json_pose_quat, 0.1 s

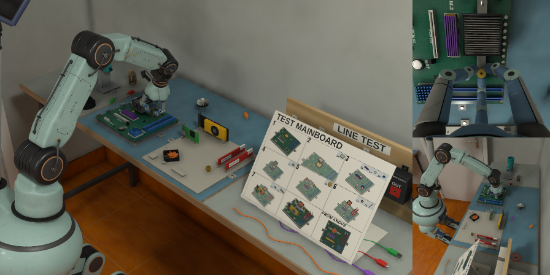R 523 145 44, 1 37 -93, 87 -46 -17, 13, tips 0 -14 146, 14 5 147, -12 8 145. Base. Camera -658 -1385 1148, 58 61 -54, 72 -69 0
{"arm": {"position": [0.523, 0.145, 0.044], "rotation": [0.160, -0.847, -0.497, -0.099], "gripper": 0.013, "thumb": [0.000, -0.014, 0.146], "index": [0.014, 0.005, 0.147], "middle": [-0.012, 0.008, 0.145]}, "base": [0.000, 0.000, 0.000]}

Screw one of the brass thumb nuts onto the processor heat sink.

{"arm": {"rotation": [0.183, -0.941, -0.280, -0.056], "gripper": 0.000, "thumb": [0.000, -0.006, 0.142], "index": [-0.005, 0.002, 0.137], "middle": [0.000, 0.000, 0.139]}}
